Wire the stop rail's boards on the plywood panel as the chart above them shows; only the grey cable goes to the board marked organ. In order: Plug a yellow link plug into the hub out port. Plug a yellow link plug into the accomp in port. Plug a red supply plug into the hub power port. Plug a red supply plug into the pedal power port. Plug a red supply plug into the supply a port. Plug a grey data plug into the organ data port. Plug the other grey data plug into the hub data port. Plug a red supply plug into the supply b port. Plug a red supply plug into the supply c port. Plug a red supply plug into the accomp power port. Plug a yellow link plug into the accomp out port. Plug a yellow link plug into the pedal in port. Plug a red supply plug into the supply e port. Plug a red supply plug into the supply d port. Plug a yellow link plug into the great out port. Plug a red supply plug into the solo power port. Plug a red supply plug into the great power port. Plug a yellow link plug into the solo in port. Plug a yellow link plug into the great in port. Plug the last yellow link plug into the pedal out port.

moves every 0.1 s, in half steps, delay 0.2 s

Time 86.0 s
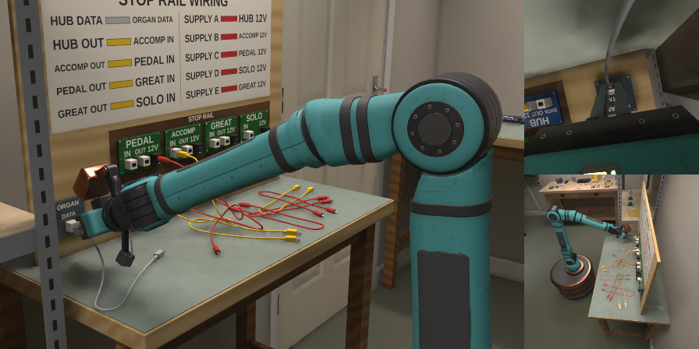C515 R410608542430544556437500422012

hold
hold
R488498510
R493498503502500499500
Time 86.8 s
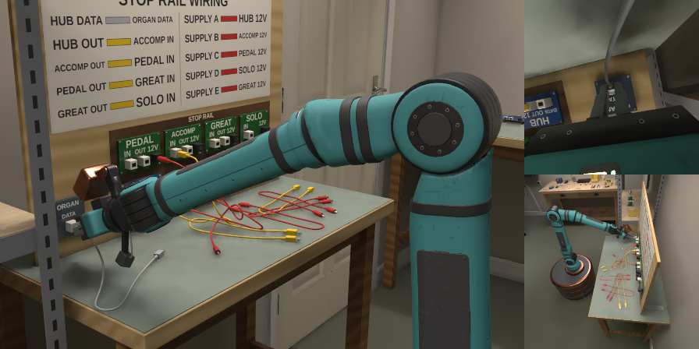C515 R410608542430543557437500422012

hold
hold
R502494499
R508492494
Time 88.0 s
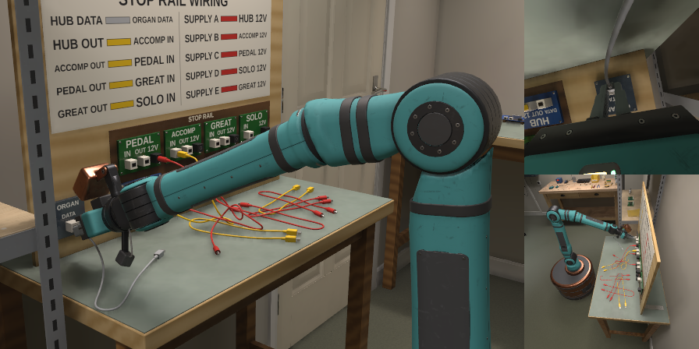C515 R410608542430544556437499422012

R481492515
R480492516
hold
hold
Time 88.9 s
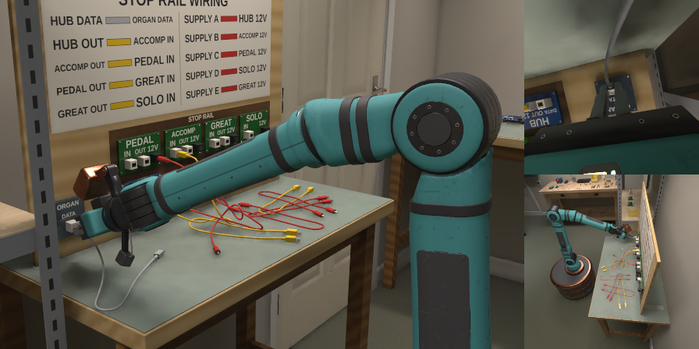C515 R410608542430544556437499422012

hold
hold
hold
R502490499501500502500
R509490495500500500500
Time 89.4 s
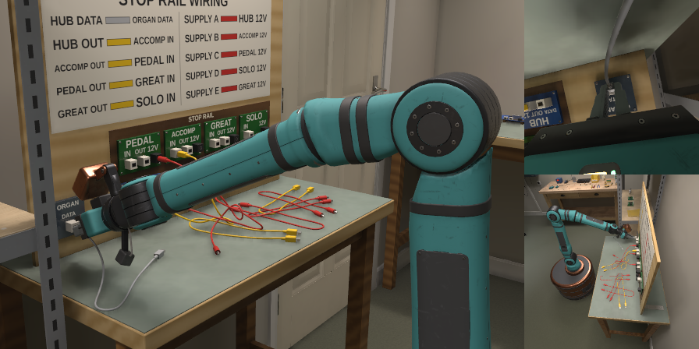C515 R410608542430545556437500422012

R512490493497502497500
R514490491495502494500
R518490491494502489500
R517490489493500488500
R514494491490500488500
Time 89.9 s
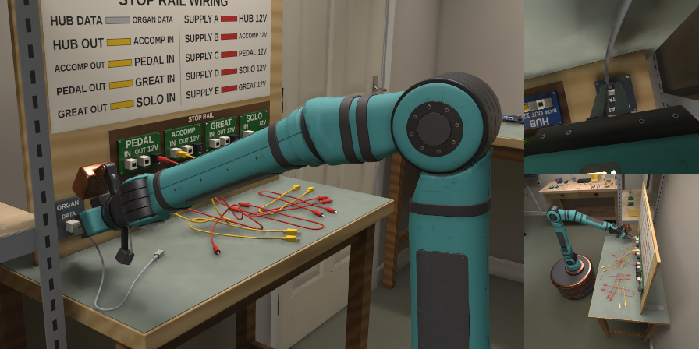C515 R410608542431547556437499422012

R509502492487500485500
R510500490487500485500
R510498490489498486500
R507498489491498489500
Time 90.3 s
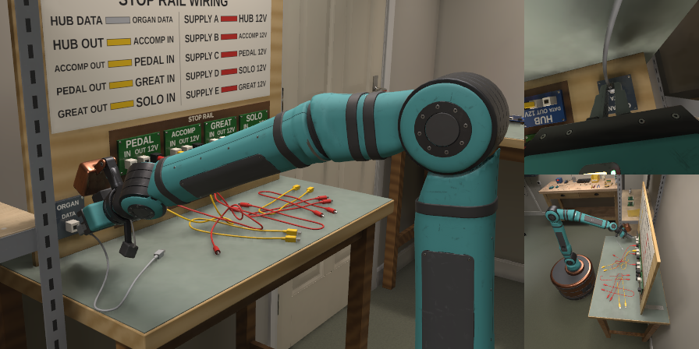C515 R412607541435553554436500423012

R505498493
hold
hold
hold
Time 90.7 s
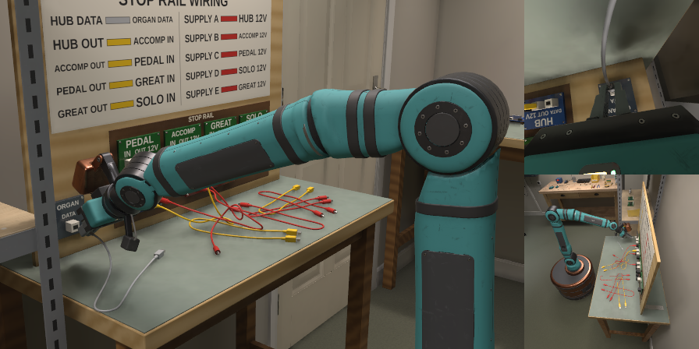C515 R413607539438560550437500422012

hold
R498498504499496498500
R494498508497492497500
R489498512496492498500
R486498511
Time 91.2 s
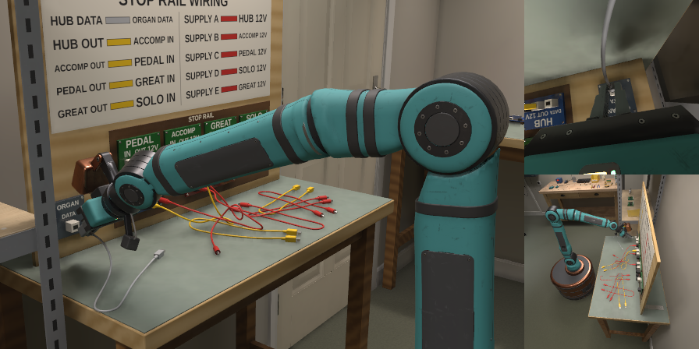C515 R413607539438561550437500422012

R486496511
R486496511
R486496511
R486498511
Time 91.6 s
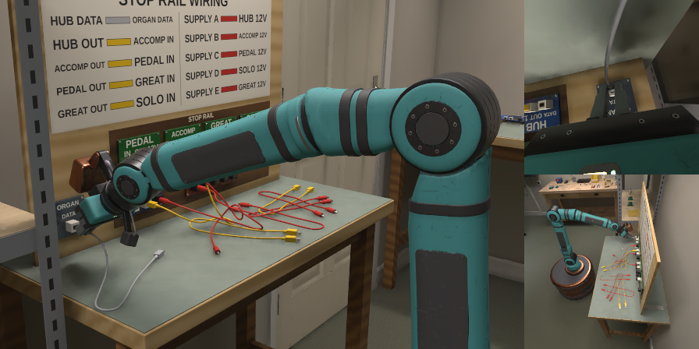C515 R411607541437562547440499420012

R487498510501500502500
R486498511
R486498511502500503500
R486500511
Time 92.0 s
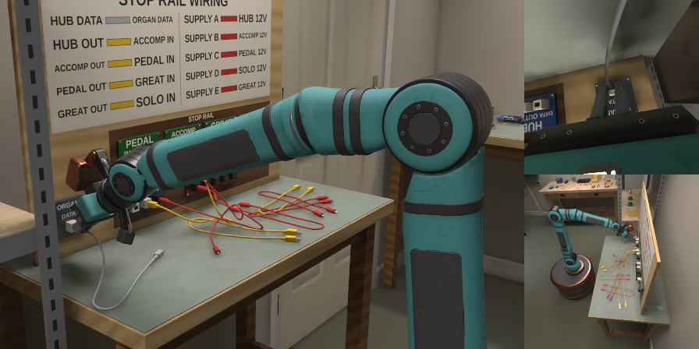C515 R409607543437563546440499420012

R490500507502500503500
hold
R498498501
R505498496500498500500
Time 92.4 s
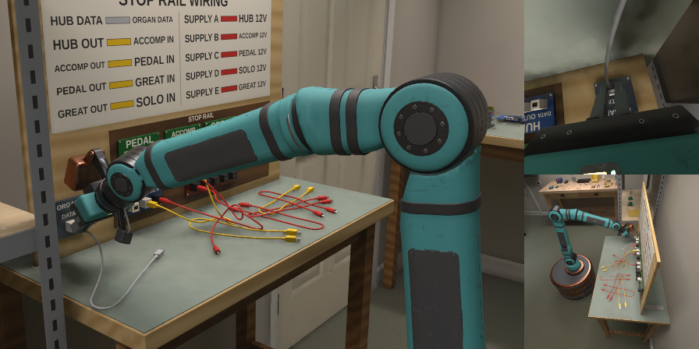C515 R408607543437562547440499420012

R506498495
hold
hold
hold
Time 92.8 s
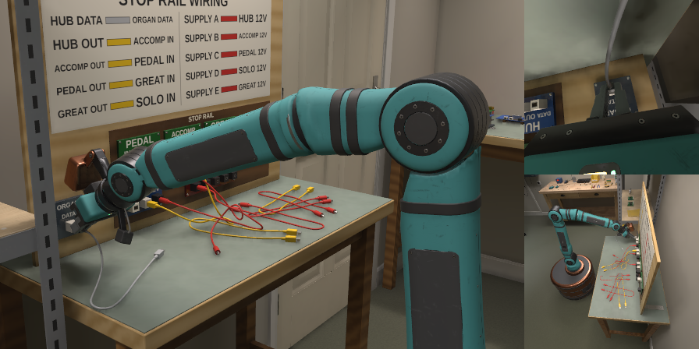C515 R408607543437562547440499420012

hold
R505498496499500498519
hold
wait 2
R511492494
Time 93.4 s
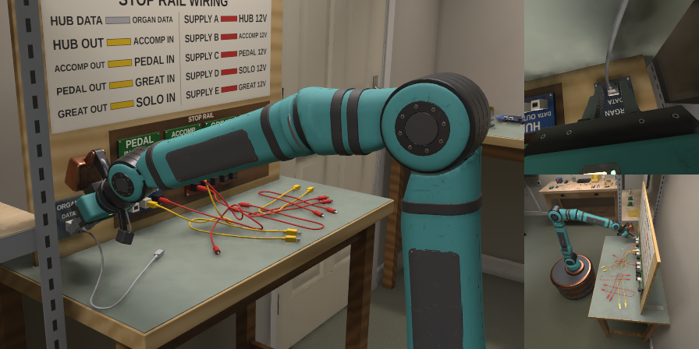C515 R409607543437562546440500420031

R524484485
R542476476500508500500
R556472471500520500500
R564474469500534500500
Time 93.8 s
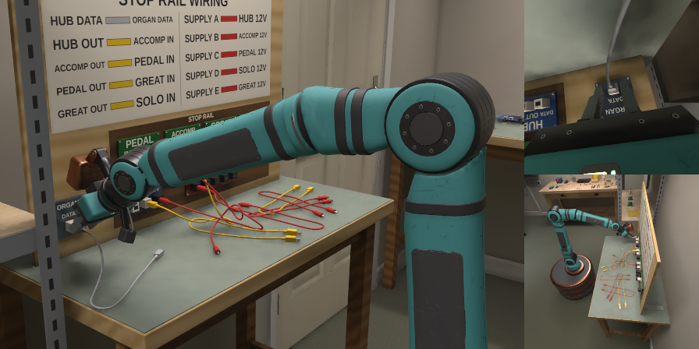C515 R411606542437563546440499420031

R567476472500544500500
R571480478502548499500
R572482485501550499500
R575486495500552500500
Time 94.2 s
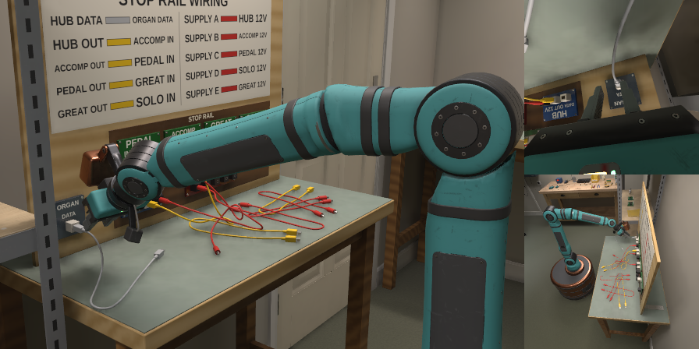C515 R420603537446563556428499431031

R576494507500552500500
R573504521500552500500
R569514533500552500500
R563522540498552499500
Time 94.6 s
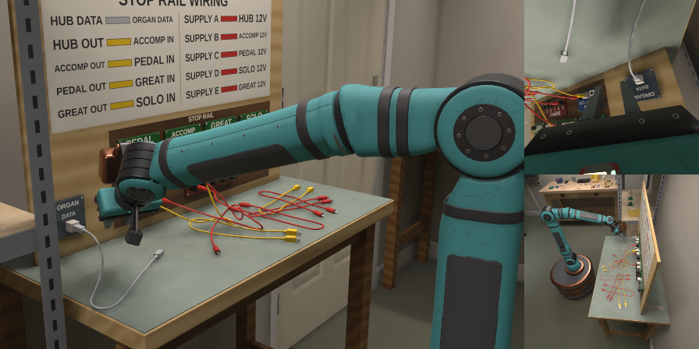C515 R431601537463563568412500452031

R557530541498552499500
R550536538499548497500
R541538532499544498500
R534536525500536498500
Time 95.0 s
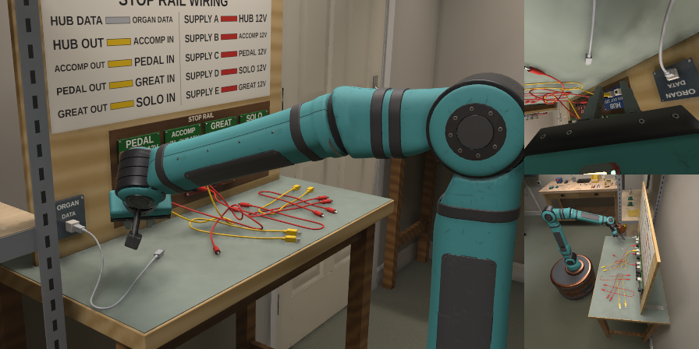C515 R441605543482564575403499478031

R528534518500528500500
R519526512500518500500
R514516507
hold
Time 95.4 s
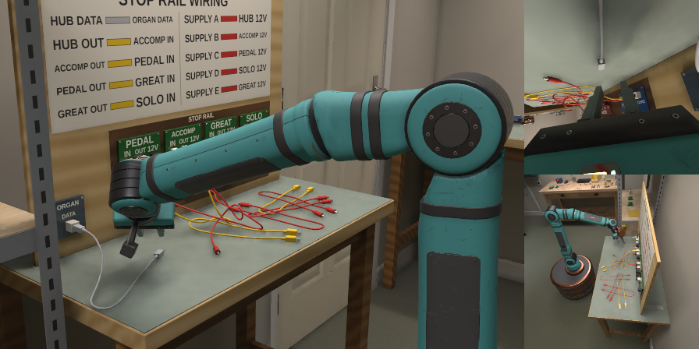C515 R446611547497564577400500496031

hold
hold
hold
R504512502500504500500
R506528506500506500500
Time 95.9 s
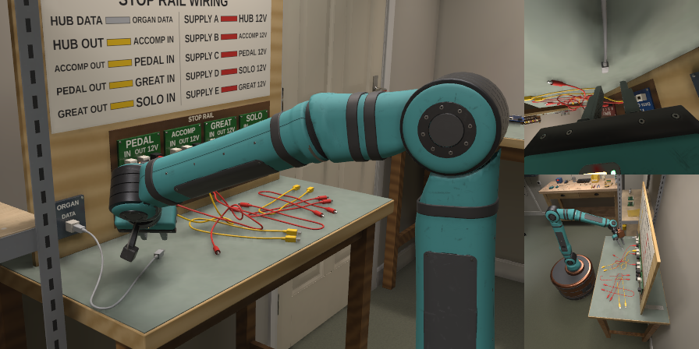C515 R447612547499564577400500499031

R508544508500508500500
R508550508
R506546504500504500500
R506534502
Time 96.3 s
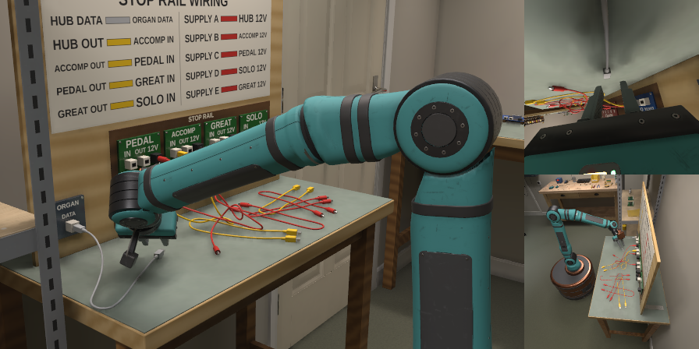C515 R447617548502564577400500502031

R504520500
hold
hold
hold
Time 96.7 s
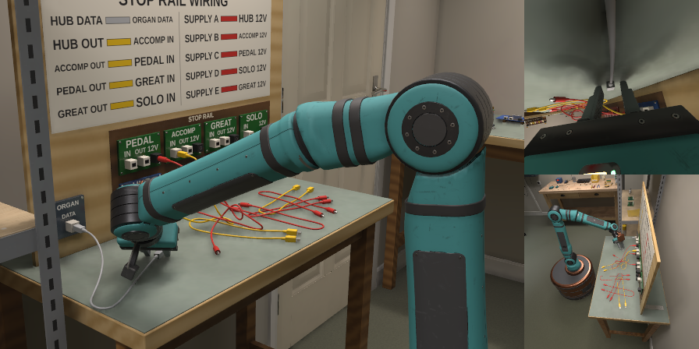C515 R448622549502564577400500503031

hold
R500498500500500500469
hold
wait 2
R502498498
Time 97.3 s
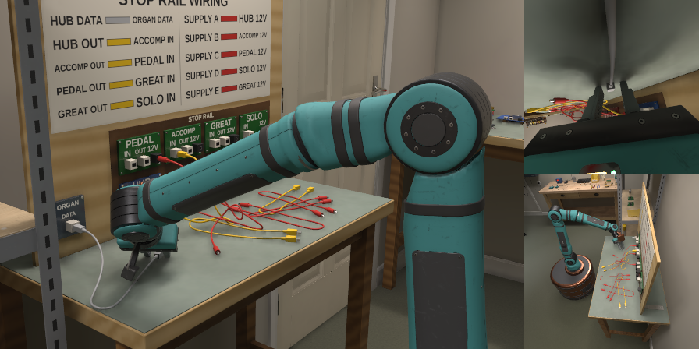C515 R448623549503564577400500503031

hold
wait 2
R502490500500498500500
R502476500500494500500
R500460502500486500500
